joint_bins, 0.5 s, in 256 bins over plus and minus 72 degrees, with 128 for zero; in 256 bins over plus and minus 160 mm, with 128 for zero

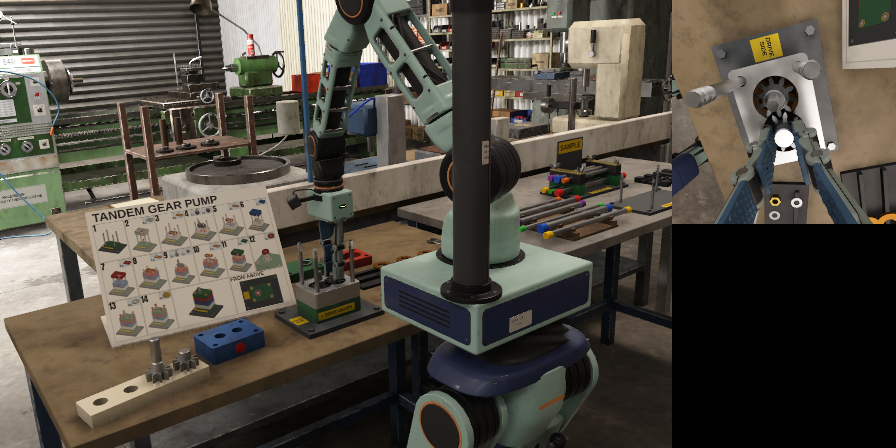R joints -21 30 -18 121 18 31 78, 435 35 109, 0 0 -100, 100 2 0, 21. Torso joints 425. Base. Camera -723 800 608, 80 -54 -27, -57 -82 -5

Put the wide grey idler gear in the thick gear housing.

129 130 129 128 129 126 127 20 128 128 128 128
